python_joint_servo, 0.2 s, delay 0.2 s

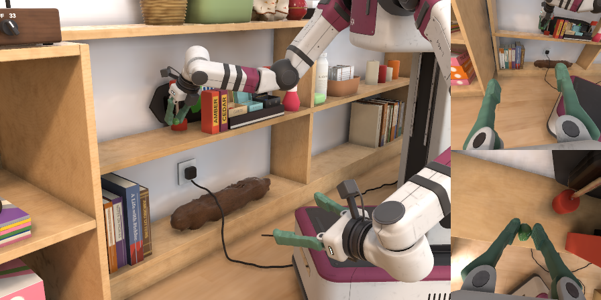R joints 33 -1 68 -24 -83 -123, 566 -275 490, 36 -37 -86, -74 -67 -1, 23. L joints -14 43 67 141 -76 82, 294 322 444, 57 -81 -12, -74 -57 36, 100. Torso joints 420. Camera 456 1081 814, -3 -95 -30, -100 3 0
right.servo_j([0.585, -0.019, 1.193, -0.416, -1.442, -2.139])
right.gripper.move(0.023)
left.servo_j([-0.251, 0.754, 1.168, 2.459, -1.322, 1.438])
left.gripper.move(0.100)
torso.move(0.420)

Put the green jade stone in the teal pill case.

right.servo_j([0.376, -0.109, 1.668, -0.415, -1.708, -2.310])
right.gripper.move(0.000)
left.servo_j([-0.252, 0.754, 1.170, 2.459, -1.321, 1.438])
